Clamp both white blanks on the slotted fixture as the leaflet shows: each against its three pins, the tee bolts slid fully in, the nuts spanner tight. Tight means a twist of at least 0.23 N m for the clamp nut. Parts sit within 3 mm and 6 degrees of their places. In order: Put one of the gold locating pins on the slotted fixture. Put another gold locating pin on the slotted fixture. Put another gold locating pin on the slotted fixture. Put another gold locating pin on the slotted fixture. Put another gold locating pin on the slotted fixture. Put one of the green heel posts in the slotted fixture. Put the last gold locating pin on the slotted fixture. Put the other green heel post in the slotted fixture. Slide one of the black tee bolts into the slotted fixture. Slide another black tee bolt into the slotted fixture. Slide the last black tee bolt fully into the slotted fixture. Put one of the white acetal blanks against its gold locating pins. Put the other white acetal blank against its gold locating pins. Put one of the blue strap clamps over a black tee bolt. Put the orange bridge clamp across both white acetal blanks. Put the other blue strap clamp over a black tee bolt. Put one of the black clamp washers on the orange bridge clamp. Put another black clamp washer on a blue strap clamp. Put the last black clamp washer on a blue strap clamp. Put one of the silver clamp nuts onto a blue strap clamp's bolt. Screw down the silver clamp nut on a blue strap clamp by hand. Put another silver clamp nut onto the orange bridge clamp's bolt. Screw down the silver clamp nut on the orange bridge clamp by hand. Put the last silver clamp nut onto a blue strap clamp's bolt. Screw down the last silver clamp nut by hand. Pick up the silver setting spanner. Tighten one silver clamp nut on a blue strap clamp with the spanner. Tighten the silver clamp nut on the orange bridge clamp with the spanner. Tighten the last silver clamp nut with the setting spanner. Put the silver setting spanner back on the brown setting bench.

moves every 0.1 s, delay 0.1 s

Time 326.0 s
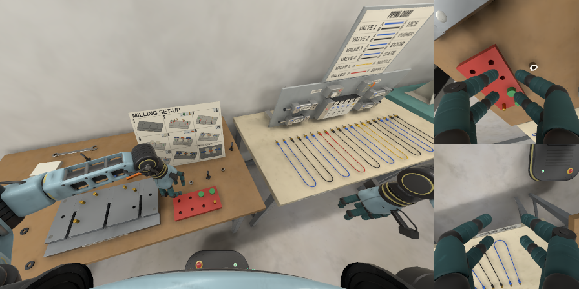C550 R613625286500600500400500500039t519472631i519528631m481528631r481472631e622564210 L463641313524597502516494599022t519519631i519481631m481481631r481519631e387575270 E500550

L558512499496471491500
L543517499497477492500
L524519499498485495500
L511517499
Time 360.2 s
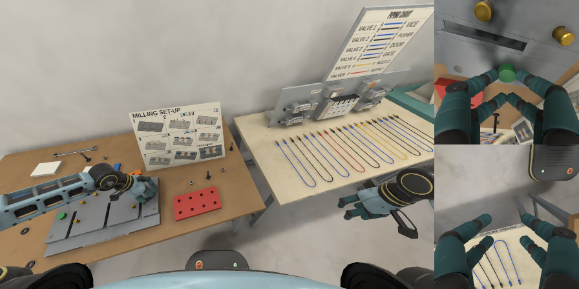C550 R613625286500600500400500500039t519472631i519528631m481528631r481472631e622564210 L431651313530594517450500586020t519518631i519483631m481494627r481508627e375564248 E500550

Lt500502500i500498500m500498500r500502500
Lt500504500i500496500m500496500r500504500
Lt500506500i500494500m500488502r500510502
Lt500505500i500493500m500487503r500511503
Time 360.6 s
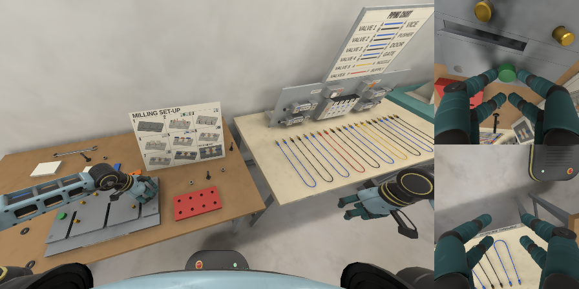C550 R613625286500600500400500500039t519472631i519528631m481528631r481472631e622564210 L431651313530594517450500586025t519522631i519480631m481491627r481511628e375564248 E500550

Lt500502500i500494500m500488503r500511503
Lm500492502
L500496499i500497500m500495501r500505501
L500488499
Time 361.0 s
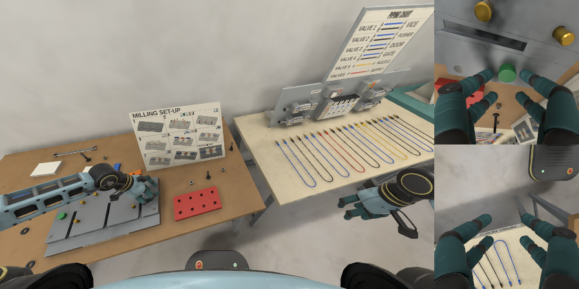C550 R613625286500600500400500500039t519472631i519528631m481528631r481472631e622564210 L431651313530594517450500586035t519525631i519474631m481478631r481522631e375564248 E500550

L505478501500503500500i500501500m500498500
L513468504499510500500i500502500
L529467510499517500500r500501500
L550473517498525500500e514523536
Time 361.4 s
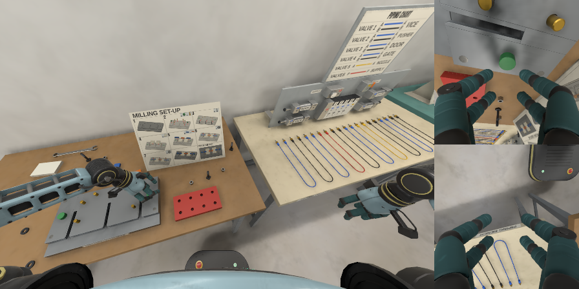C550 R613625286500600500400500500039t519472631i519528631m481528631r481472631e622564210 L432646314530594516452500588035t519525631i519474631m481476631r481524631e375563248 E500550

L568482524499530499500i500501500
L580490528499533498500
L587495530499535497500
L590497530500536496500
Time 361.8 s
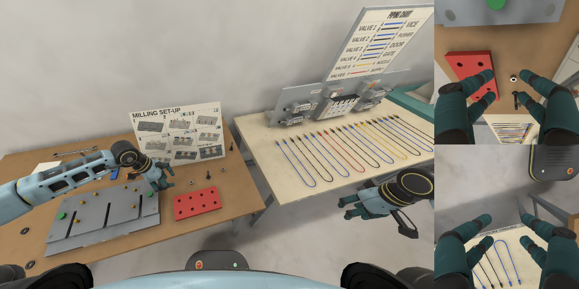C550 R613625286500600500400500500039t519472631i519528631m481528631r481472631e622564210 L450639320534594506479502598034t519525631i519475631m481476631r481524631e381571261 E500550

L588498529500534495500
L582498527501532494500
L571499523501527493500
L559499519502523494500
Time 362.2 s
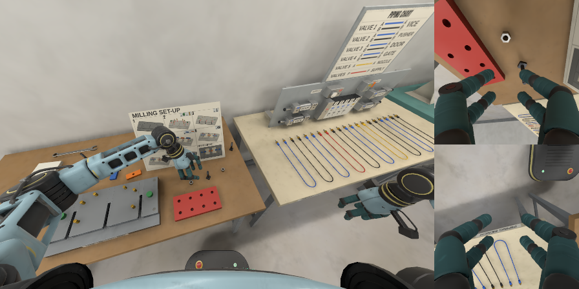C550 R613625286500600500400500500039t519472631i519528631m481528631r481472631e622564209 L480639330538592489521503598033t519525631i519475631m481476631r481524631e400582281 E500550

L542502513502516495500
L524506508
L510508503
L502506500501501499500
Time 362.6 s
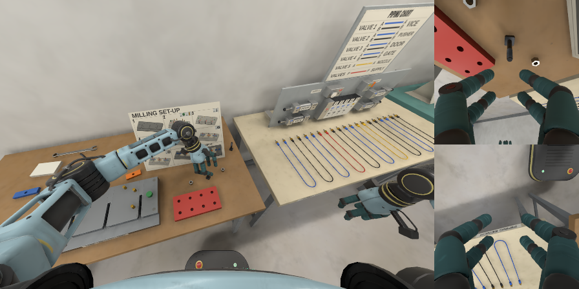C550 R613625285500600500400500500039t519472631i519528631m481528631r481472631e621564209 L492639334540590483537501593033t519525631i519475631m481476631r481524631e415584290 E500550

hold
hold
hold
hold
hold
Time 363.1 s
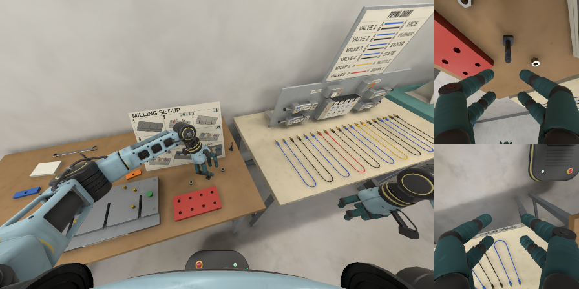C550 R613625285500600500400500500039t519472631i519528631m481528631r481472631e621564209 L494641334540590483538500592033t519525631i519475631m481476631r481524631e416584290 E500550

L498499499
L497499499
hold
hold
hold
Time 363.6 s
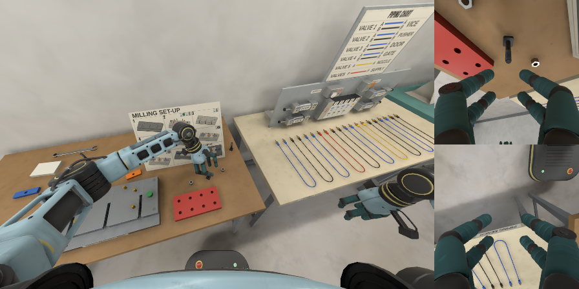C550 R613625285500600500400500500039t519472631i519528631m481528631r481472631e621564209 L493641334541590483538500592033t519525631i519475631m481476631r481524631e416584290 E500550

L499508500500503500500t500495500i500505500m500504500r500496500
L498517501500506500500t500493498i500511497m500510497r500489497
L499527501500507500500t500496500i500504500m500503500r500496500
L498532501t500491497i500514496m500513496r500486496
L499532500t500502501i500498501m500498501r500502501
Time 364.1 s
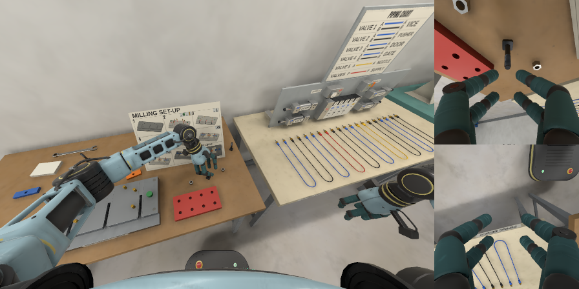C550 R613625286500600500400500500039t519472631i519528631m481528631r481472631e621564209 L493644335540590482541500591022t519520630i519481630m481481630r481519630e418585290 E500550

L498529499t500502501
L499520498m500494502
hold
hold
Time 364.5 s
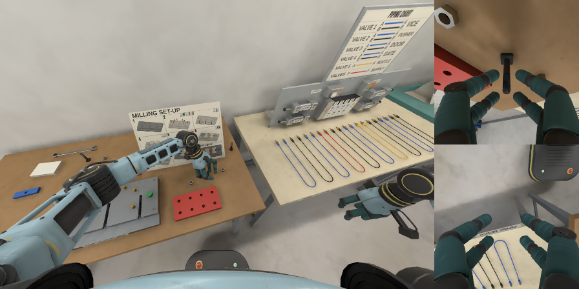C550 R613625285500600500400500500039t519472631i519528631m481528631r481472631e621564209 L493654335539590480544501590022t519520631i519482630m481481630r481518630e421588290 E500550

hold
hold
Lt500495500i500504500m500504500r500496500
hold
Lt500495500
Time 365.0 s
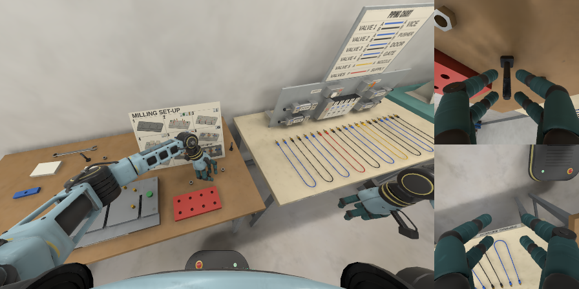C550 R613625285500600500400500500039t519472631i519528631m481528631r481472631e621564209 L493655335539590481544500590022t519519631i519481631m481481631r481519631e421589290 E500550

Lt500495500i500504500m500504500r500496500
Lt500495500i500504500r500496500
Lt500496500m500504500r500496500
Li500504500m500504500r500496500
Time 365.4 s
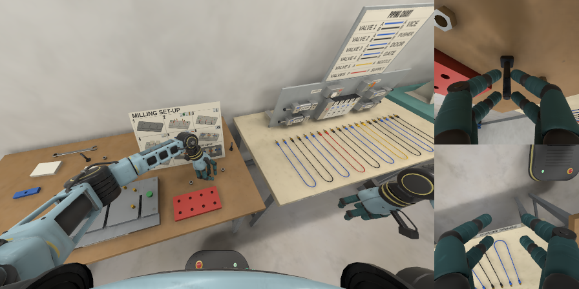C550 R613625285500600500400500500039t519472631i519528631m481528631r481472631e621564209 L493655335539590481544500590010t519512631i519486631m481486631r481514631e421589290 E500550

Lt500501500
Lt500498499i500502499r500498499
Lt500494497i500507497m500505497r500494497
Lt500490496i500511495m500510495r500490495
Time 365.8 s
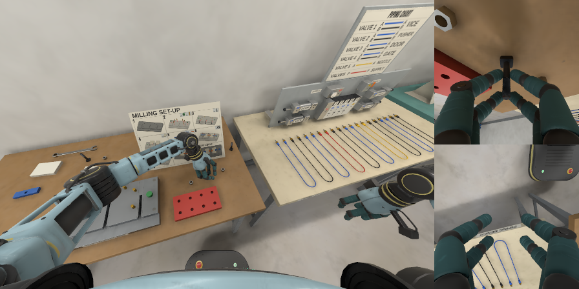C550 R613625285500600500400500500039t519472631i519528631m481528631r481472631e621564209 L493655335539590481544500590007t519512631i519488631m481489630r481510631e421589290 E500550

hold
L499498499i500512495
L499494499
L499489499
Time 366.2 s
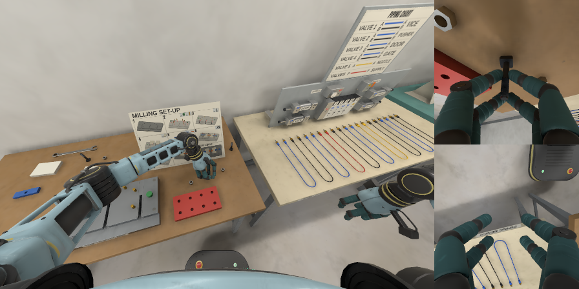C550 R613625285500600500400500500039t519472631i519528631m481528631r481472631e621564209 L493655335539590481544500590005t519509630i519488630m481493628r481506628e421589289 E500550

L497480498500497500500
L494473495500495501500
L486468489501492501500
L477467482500490501500
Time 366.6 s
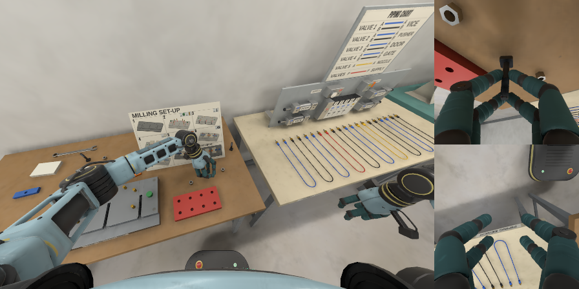C550 R613625285500600500400500500039t519472631i519528631m481528631r481472631e621564209 L492650334539590482542500591005t519509630i519488630m481493628r481506628e419587289 E500550

L465471473500488501500
L456476465500487501500
L449483460500486501500
L445490457500485501500
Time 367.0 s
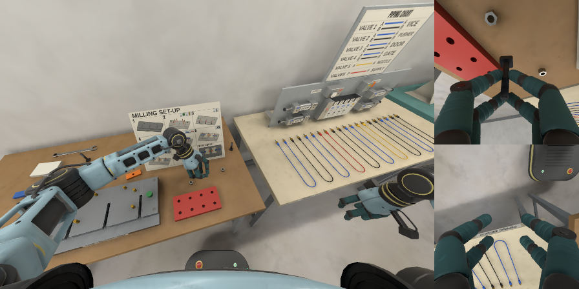C550 R613625285500600500400500500039t519472631i519528631m481528631r481472631e621564209 L484641328540591488531500595005t519509630i519488630m481493628r481506628e405584284 E500550

L444495455499485501500
L443498455499485500500
L443499455499485500500
L443500455499485500500
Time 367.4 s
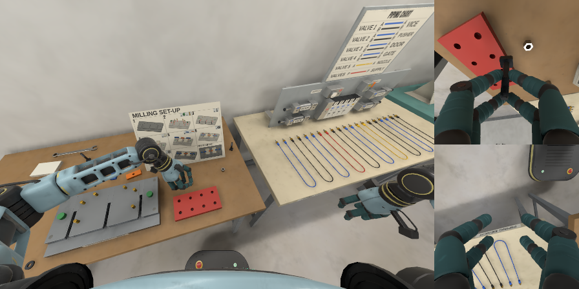C550 R613625286500600500400500500039t519472631i519528631m481528631r481472631e622564210 L467638316541591495515499599005t519509630i519488630m481493628r481506628e387578268 E500550

L443500455499485500500
L443500454499484499500
L444501455499485499500
L445502456499485499500
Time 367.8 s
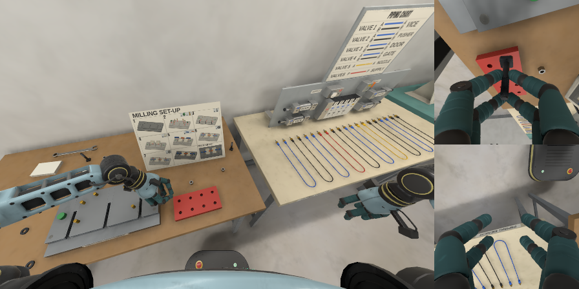C550 R613625286500600500400500500039t519472631i519528631m481528631r481472631e622564210 L450639302542591502498499600005t519509630i519488630m481493628r481506628e376564250 E500550

L450506460500486499500
L455511465500487499500
L465517473500489499500
L475522481499491499500
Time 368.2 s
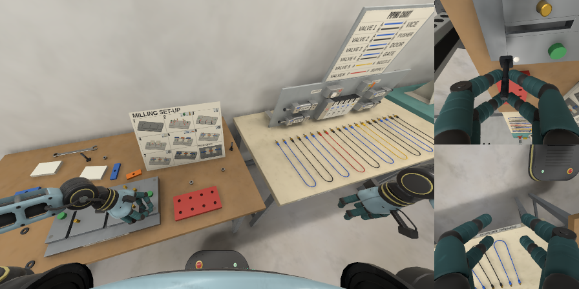C549 R613625286500600500400500500039t519472631i519528631m481528631r481472631e622564210 L434640290542590508482499598005t519509630i519488630m481493628r481506628e373546236 E500550

L486524489
L493522494t500494498
L498515497
hold
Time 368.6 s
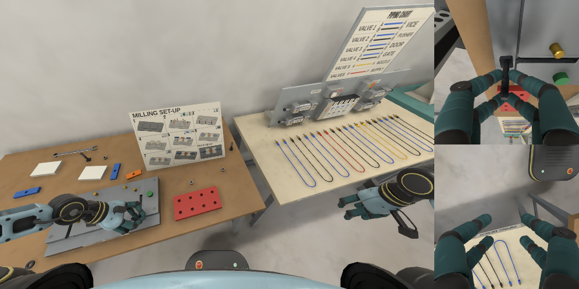C549 R613625286500600500400500500039t519472631i519528631m481528631r481472631e622564210 L428647285543590511474500597005t519509630i519488630m481493628r481506628e373544235 E500550

hold
hold
hold
hold
hold
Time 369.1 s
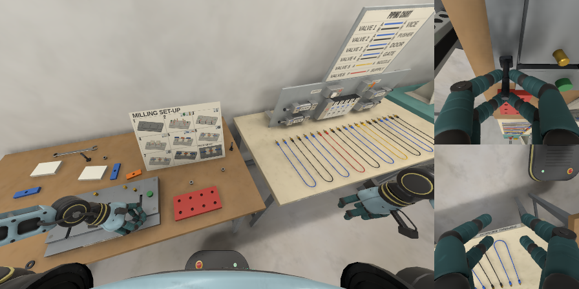C550 R613625286500600500400500500039t519472631i519528631m481528631r481472631e622564210 L428649285542590511474500597005t519509631i519489630m481493628r481506628e373545235 E500550

L500500501
hold
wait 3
L501501501501504500500
L501503502501508500500
